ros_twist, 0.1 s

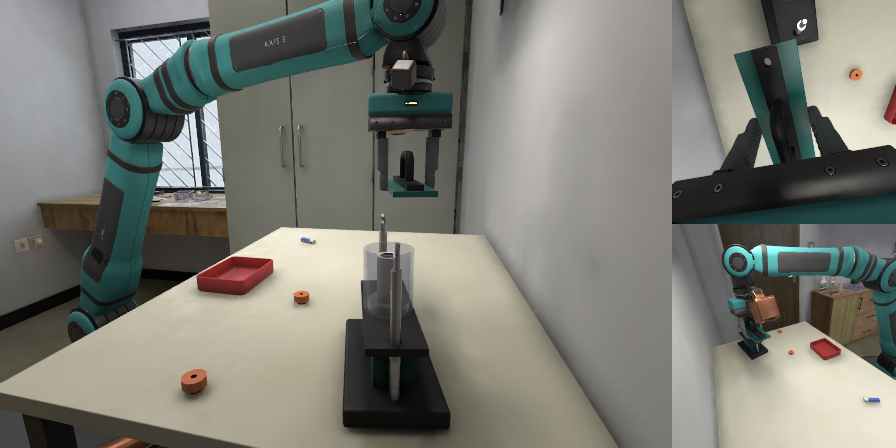R 871 -55 1039, 0 -1 -100, -95 -32 0, 55. Camera 961 -565 1090, -36 91 -22, 93 36 -2

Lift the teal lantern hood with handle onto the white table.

twist: {linear: {x: -0.006, y: 0.070, z: -0.122}, angular: {x: 0.00, y: 0.00, z: 0.00}}
gripper: {position: 0.045}
